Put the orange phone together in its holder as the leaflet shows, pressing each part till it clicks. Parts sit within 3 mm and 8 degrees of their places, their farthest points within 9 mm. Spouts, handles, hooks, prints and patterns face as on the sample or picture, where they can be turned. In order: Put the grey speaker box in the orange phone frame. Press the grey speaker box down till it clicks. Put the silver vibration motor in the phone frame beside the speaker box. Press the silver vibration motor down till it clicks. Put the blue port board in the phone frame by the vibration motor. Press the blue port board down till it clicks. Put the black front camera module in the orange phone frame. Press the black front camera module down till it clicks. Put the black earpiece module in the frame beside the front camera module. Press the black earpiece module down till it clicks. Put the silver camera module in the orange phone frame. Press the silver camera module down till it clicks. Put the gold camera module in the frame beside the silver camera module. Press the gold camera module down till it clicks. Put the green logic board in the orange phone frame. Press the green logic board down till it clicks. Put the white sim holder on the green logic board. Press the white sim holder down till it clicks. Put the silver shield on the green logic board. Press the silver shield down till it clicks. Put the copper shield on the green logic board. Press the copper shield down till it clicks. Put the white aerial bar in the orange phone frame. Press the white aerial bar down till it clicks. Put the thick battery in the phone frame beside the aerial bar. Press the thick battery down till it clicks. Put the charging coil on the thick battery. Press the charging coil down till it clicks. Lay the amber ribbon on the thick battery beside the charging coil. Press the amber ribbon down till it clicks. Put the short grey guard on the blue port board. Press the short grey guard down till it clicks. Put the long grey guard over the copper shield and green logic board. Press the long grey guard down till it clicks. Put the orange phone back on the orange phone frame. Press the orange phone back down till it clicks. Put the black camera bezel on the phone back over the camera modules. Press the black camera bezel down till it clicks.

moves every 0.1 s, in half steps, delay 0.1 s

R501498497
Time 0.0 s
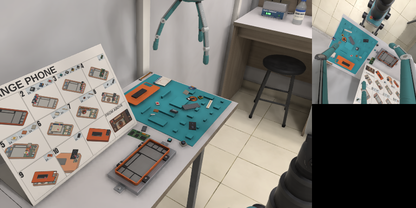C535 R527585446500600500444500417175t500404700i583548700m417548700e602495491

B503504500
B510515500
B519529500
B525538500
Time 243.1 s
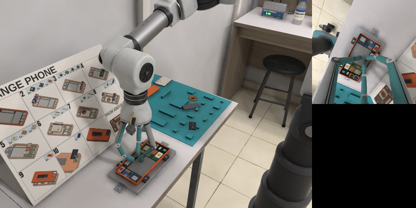C535 R490649393500600500420500559014t500487699i512507699m488507699e538546462

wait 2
R497498502t500504500i496498500m503498500
R492496506
R487496506i496498500m503498500
R486496507t500504500i496498500m503498500
R486498507i496498500m503498500
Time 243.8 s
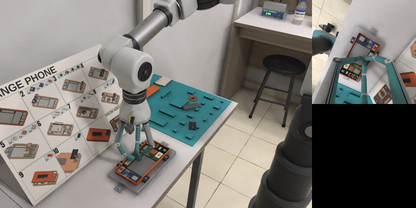C535 R489648394500600500420500559007t500490699i508505699m491505699e538546462

R486500507t500504500i496498500m503498500
R491504504t500504500i497498500m503498500
R494508502t500504500i497498500m504498500
R499518498t500501500i498499500m501499500
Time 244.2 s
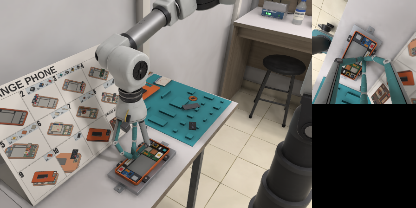C535 R486649396500600500420500559000t500494699i505503700m494504700e538546462

R500526500t500505498i493495497m506496497
R502536499i493495497m507496497
R503544501t500506498m507497498
R503542501t500507498i492496498m508497498
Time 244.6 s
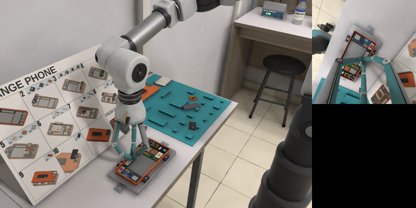C535 R486650396500600500420500559000t500494700i504502699m494502699e538547461

R503542501t500511496i487493496m513494496
Rt500513495i485492495m515493495
hold
Rt500512496
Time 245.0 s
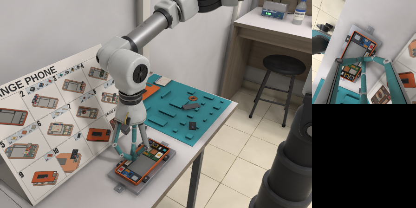C535 R486651395499600499419500559000t500495699i503502697m494502697e538548461

hold
R503526501
R503500501
R503476501
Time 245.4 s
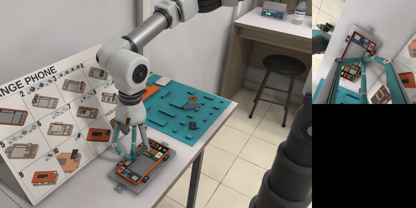C535 R486651395499600499419500559000t500495699i503502697m494502697e538548461

R503452501502500499500
R503444501
R503456498
hold
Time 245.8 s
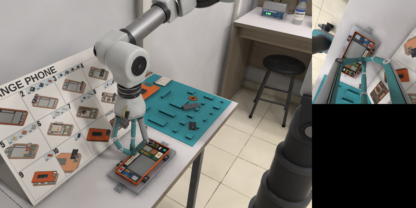C535 R486645396500600500419500559000t500495699i503503699m495502699e538544462

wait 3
Rt500507498i491494496m509495497
Rt500504499i494496498m505497499
Ri495496498
hold
hold
Ri494497498
hold
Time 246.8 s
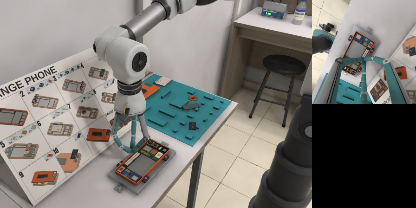C535 R486643396500600500419500559000t500494699i504503700m494503700e538543463

Rt500504498
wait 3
R506498520500504500500t500500499i498499498m502499498
R513496547500508500500t500484501i513507501m488507501
R522494585500516500500t500471501i529517501m472517501
R530494611500522500500t500464500i533519500m469519500
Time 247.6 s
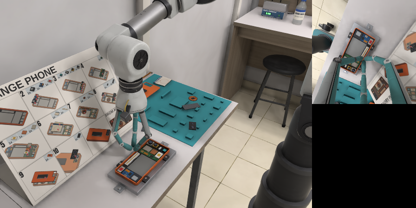C535 R487643399500600500420500561004t500490699i506504699m492503699e539542465

R533494630500528500500t500477499
R536496638500530500500
R537496639500532500500i503501500
R536498638500532500500
